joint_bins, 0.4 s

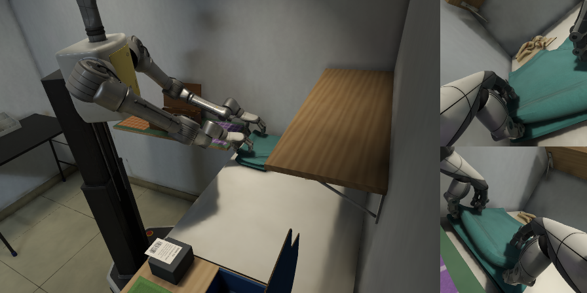R joints 50 -11 -106 49 -1 -62 127, 565 238 70, 26 16 -95, 97 -5 25, 54, tips 13 16 134, 25 85 135, 7 86 135, -12 85 131. L joints 14 42 -36 77 23 -20 21, 652 401 69, 24 1 -97, -94 27 -22, 54, tips 13 -15 133, 24 -85 135, 6 -86 135, -11 -85 131. Torso joints 917. Base. Camera 547 -1093 904, -7 85 -52, 100 2 -10

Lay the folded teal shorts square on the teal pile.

130 129 124 134 131 124 131 128 128 128 128 128 128 128 128 128 128 128 128 128 126 129 129 132 127 127 129 127 128 128 128 128 128 128 128 128 128 128 128 128 128 128 128 128
